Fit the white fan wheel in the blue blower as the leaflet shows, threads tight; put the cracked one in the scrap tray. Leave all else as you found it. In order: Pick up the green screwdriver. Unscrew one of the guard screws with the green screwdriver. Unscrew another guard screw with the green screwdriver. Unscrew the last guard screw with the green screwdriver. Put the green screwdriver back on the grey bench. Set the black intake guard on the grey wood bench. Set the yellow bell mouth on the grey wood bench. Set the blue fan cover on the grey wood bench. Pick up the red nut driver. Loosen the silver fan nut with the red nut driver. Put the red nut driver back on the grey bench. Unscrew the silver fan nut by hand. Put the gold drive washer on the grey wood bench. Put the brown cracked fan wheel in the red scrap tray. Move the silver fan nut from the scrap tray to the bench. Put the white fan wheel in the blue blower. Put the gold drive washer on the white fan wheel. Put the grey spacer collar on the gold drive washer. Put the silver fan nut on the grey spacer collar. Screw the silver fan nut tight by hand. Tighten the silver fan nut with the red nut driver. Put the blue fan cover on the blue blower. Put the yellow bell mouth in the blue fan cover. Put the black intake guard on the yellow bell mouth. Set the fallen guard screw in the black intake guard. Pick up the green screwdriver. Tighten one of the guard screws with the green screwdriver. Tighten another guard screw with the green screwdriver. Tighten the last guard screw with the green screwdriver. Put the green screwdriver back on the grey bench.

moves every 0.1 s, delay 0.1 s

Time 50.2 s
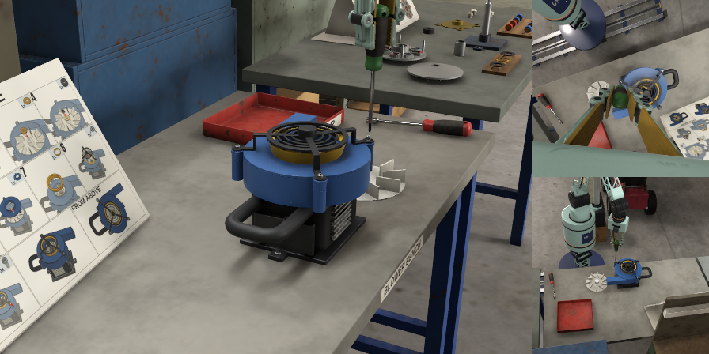C525 R543578542500600500414500449030e636423529

R500500499500541500500
R500500500500542500500
R500499500500542500500
R500499500500542500500
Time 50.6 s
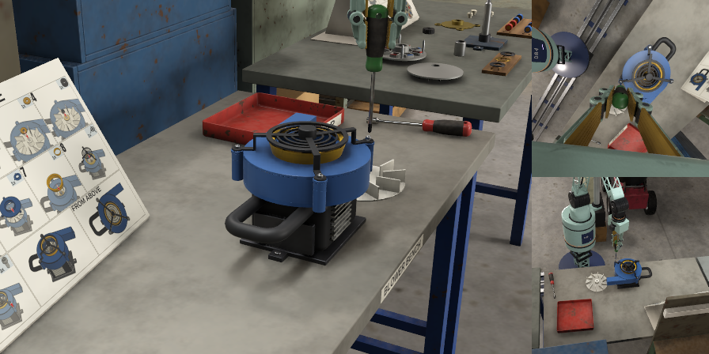C525 R543578542500600500400500508030e636423529

R500500499500542500500
R500500499500542500500
R500500500500542500500
R500500500500542500500
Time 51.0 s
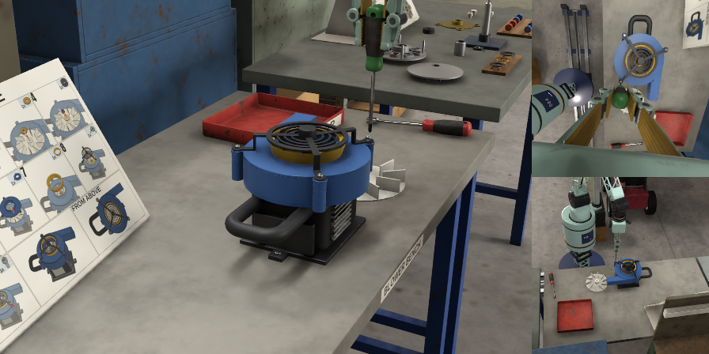C525 R543578542500600500423500564030e637423529

R500500500500542500500
R499500499500542500500
R499500500500542500500
R499500500500542500500
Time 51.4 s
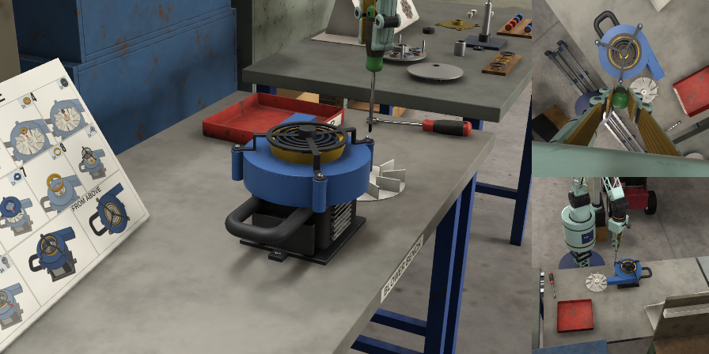C525 R542578542500600500474500596030e636423529

R500500500500542500500
R500499500500542500500
R500499500500542500500
R500500500499542500500
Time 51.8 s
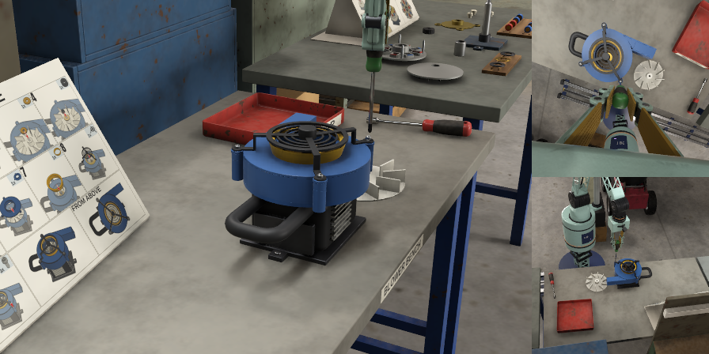C525 R542578542500600500534500594030e636423529

R500500500500542500500
R499500501500542500500
R499499500500542500500
R500500500500542500500
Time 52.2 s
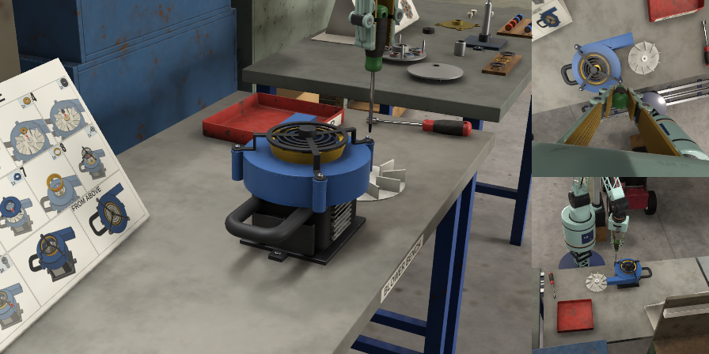C525 R542578542500600500582500557030e636423529

R500500500500542500500
R500501501500542500500
R500503501500542500500
R500507500500542500500
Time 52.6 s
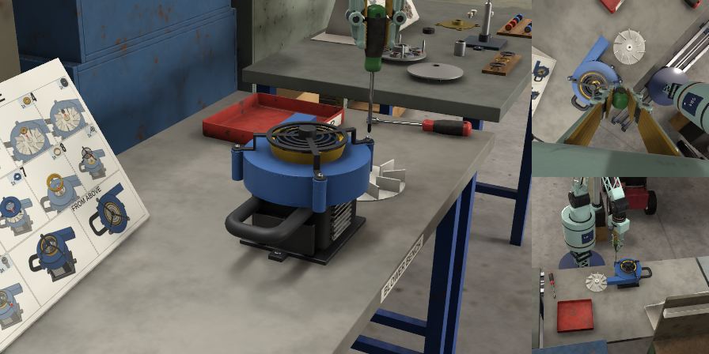C525 R542579542500600500600500499030e636423529

R500508500500534500500
R500505500500504500500
R501501500500475500500
R501501499500459500500
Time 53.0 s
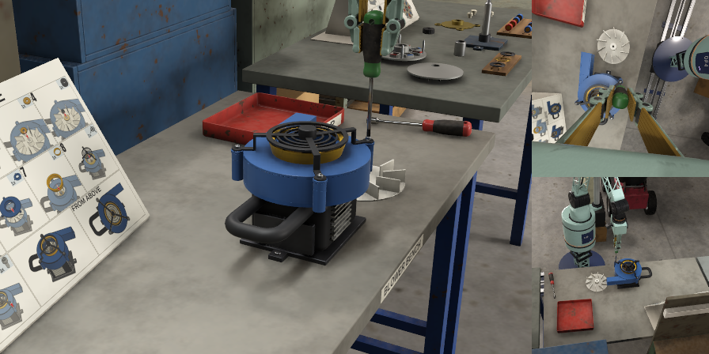C525 R542581542500600500592500460030e634424530

R500501499500457500500
R500501499500457500500
R500501500500457500500
R501501500500456500500
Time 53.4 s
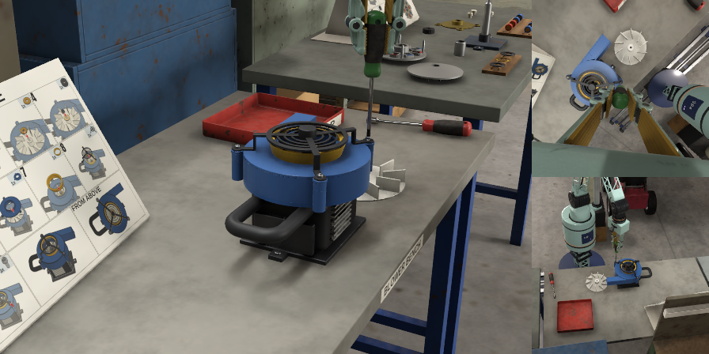C525 R542581542500600500598500517030e635424529

R501501499500456500500
R501501499500457500500
R500501499500457499500
R500501500499457499500
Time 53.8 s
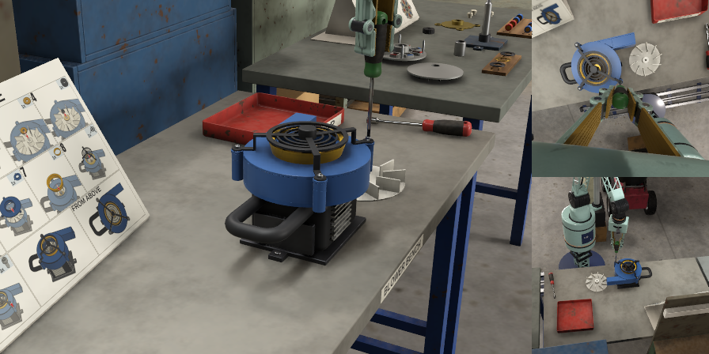C525 R542581542499600501570500571030e635424529

R501501500499457500500
R502501500500457500500
R501501499500457500500
R500501499500457499500
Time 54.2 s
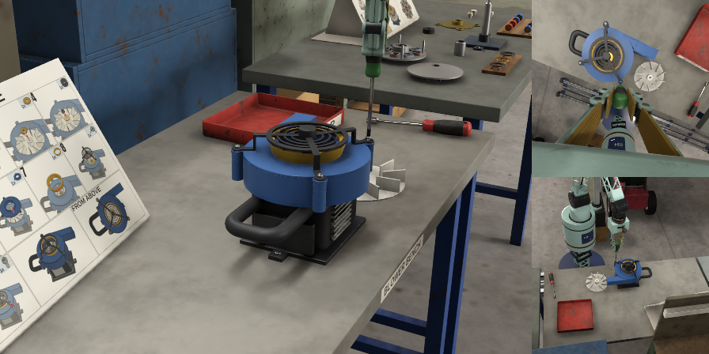C525 R542581542499600500516500599030e635424529

R500501500500457499500
R501501500500457500500
R501501500500457500500
R500501500500457499500
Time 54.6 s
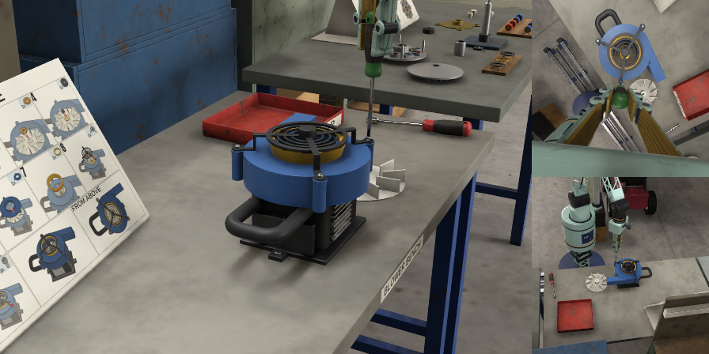C525 R542581542499600500456499590030e635424529

R500501500500457499500
R501501500500457499500
R501501500500458500500
R501501500500458499500
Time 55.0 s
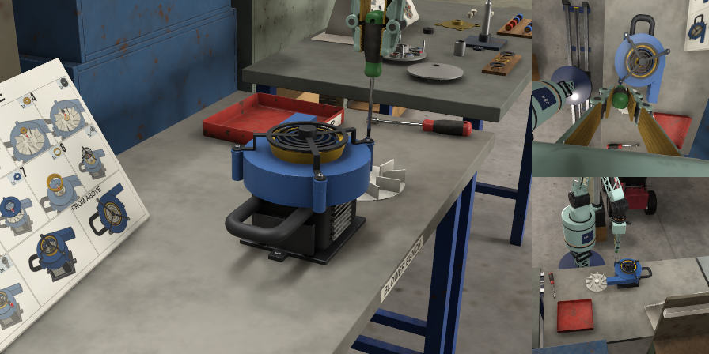C525 R542581542499600500412499547030e635424529

R500501501500458499500
R500501501500457499500
R500501500500457499500
R500501500500458499500
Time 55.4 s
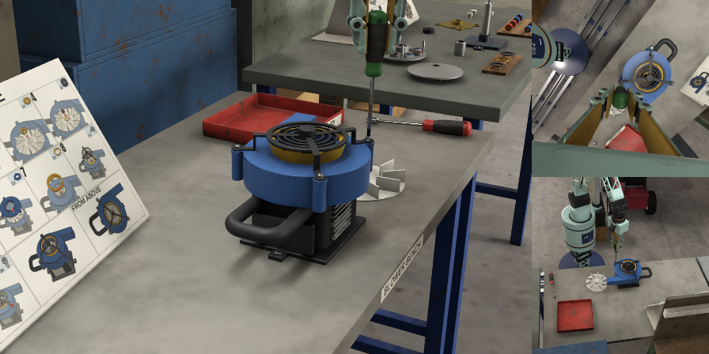C525 R543581542499600500401499488030e636424530

R500501500500458499500
R501501501500458500500
R500501500500458500500
R500501500500458499500
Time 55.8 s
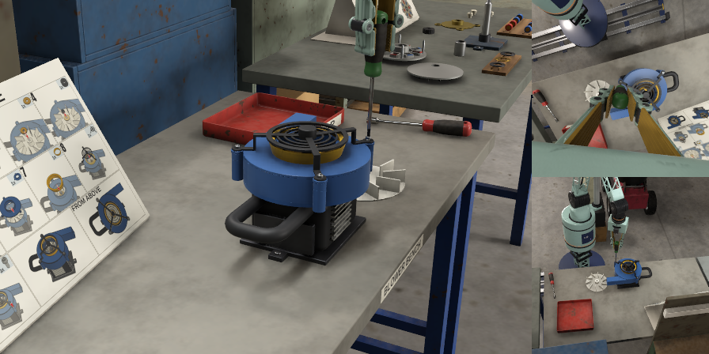C525 R543581542499600500426499433030e635424530

R499501500500463499500
R500501500500478499500
hold
hold
